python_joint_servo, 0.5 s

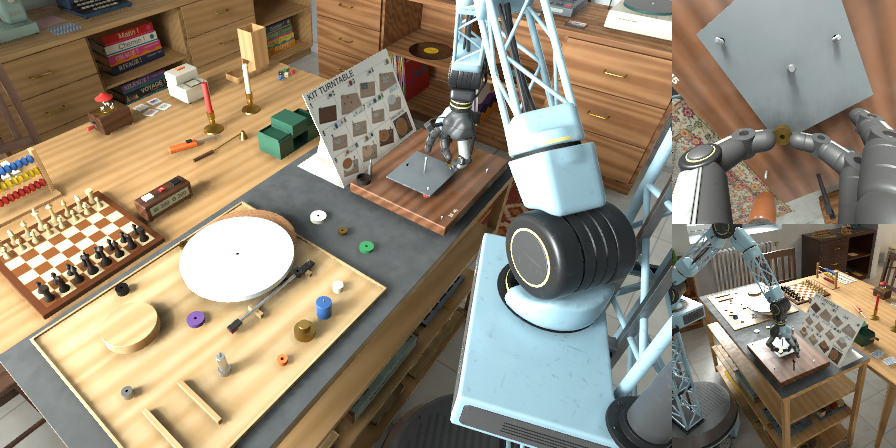R joints 54 43 -21 105 23 36 -34, 284 -610 908, -1 0 -100, 58 -82 -1, 16, tips 0 -22 158, 30 94 176, 0 17 161, -30 94 176. Torso joints 559. Base. Camera 223 590 1709, 25 -70 -67, -95 -32 -1
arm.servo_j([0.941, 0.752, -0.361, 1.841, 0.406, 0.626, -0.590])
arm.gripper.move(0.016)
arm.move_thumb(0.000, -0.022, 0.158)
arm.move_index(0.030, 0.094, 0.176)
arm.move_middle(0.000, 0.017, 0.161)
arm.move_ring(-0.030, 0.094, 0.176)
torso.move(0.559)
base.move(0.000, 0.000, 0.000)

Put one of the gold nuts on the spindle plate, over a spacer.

arm.servo_j([0.943, 0.757, -0.357, 1.842, 0.409, 0.618, -0.592])
arm.gripper.move(0.001)
arm.move_thumb(0.000, -0.015, 0.154)
arm.move_middle(0.000, 0.007, 0.155)
